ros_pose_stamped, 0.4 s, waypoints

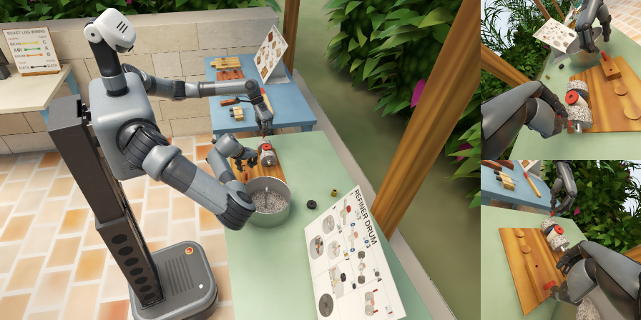R 457 -31 115, 0 0 -100, 95 31 0, 35, tips 17 21 123, 26 73 125, 6 73 125, -13 40 67. L 634 156 129, 4 -6 -100, -19 98 -6, 0, tips 18 -37 123, 24 -49 122, 6 -57 125, -13 -42 57. Base. Camera 84 -892 1011, 28 68 -67, 92 -39 -2
right_pose: {position: {x: 0.4571, y: -0.0315, z: 0.1153}, orientation: {x: -0.585, y: -0.811, z: -0.001, w: 0.000}}
right_gripper: {position: 0.0347}
right_thumb: {thumb_x: 0.0170, thumb_y: 0.0214, thumb_z: 0.1231}
right_index: {index_x: 0.0259, index_y: 0.0726, index_z: 0.1246}
right_middle: {middle_x: 0.0056, middle_y: 0.0726, middle_z: 0.1246}
right_ring: {ring_x: -0.0131, ring_y: 0.0404, ring_z: 0.0669}
left_pose: {position: {x: 0.6342, y: 0.1560, z: 0.1293}, orientation: {x: -0.098, y: 0.995, z: -0.031, w: 0.015}}
left_gripper: {position: 0.0000}
left_thumb: {thumb_x: 0.0179, thumb_y: -0.0373, thumb_z: 0.1227}
left_index: {index_x: 0.0237, index_y: -0.0494, index_z: 0.1224}
left_middle: {middle_x: 0.0056, middle_y: -0.0574, middle_z: 0.1249}
left_ring: {ring_x: -0.0135, ring_y: -0.0421, ring_z: 0.0568}
base: {forward: 0.0000, left: 0.0000, turn_left: 0.000}

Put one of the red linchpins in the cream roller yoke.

right_pose: {position: {x: 0.4577, y: -0.0316, z: 0.1001}, orientation: {x: -0.585, y: -0.811, z: -0.001, w: 0.001}}
right_gripper: {position: 0.0346}
right_thumb: {thumb_x: 0.0171, thumb_y: 0.0212, thumb_z: 0.1231}
right_index: {index_x: 0.0259, index_y: 0.0720, index_z: 0.1247}
right_middle: {middle_x: 0.0056, middle_y: 0.0718, middle_z: 0.1247}
right_ring: {ring_x: -0.0131, ring_y: 0.0404, ring_z: 0.0671}
left_pose: {position: {x: 0.6359, y: 0.1549, z: 0.1240}, orientation: {x: -0.099, y: 0.995, z: -0.027, w: 0.017}}
left_thumb: {thumb_x: 0.0185, thumb_y: -0.0524, thumb_z: 0.1171}
left_index: {index_x: 0.0237, index_y: -0.0474, index_z: 0.1214}
left_middle: {middle_x: 0.0056, middle_y: -0.0445, middle_z: 0.1187}
left_ring: {ring_x: -0.0135, ring_y: -0.0431, ring_z: 0.0568}
